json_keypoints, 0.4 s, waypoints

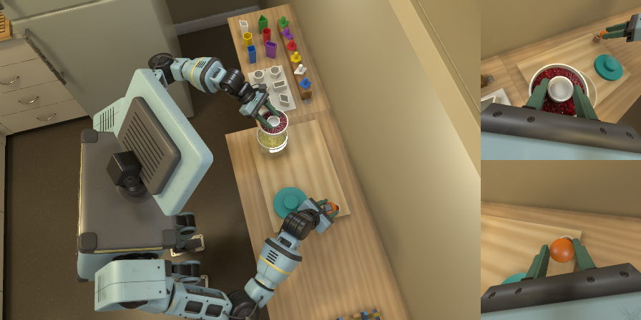R 675 -46 80, 66 38 -65, 50 -87 0, 43. L 532 291 161, 59 -48 -65, -63 -78 0, 45. Base. Camera 418 -425 1456, -2 41 -91, 99 -14 -8
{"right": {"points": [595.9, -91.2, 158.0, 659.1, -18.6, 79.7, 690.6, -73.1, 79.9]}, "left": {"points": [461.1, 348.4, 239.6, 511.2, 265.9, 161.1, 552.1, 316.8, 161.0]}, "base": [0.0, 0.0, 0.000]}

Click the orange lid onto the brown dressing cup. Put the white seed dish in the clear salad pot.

{"right": {"points": [619.2, -86.9, 148.2, 684.7, -18.4, 69.9, 711.3, -64.4, 70.0]}, "left": {"points": [450.5, 315.5, 230.1, 502.4, 235.2, 151.7, 539.6, 281.2, 151.5]}, "base": [-0.1, -0.2, 0.000]}
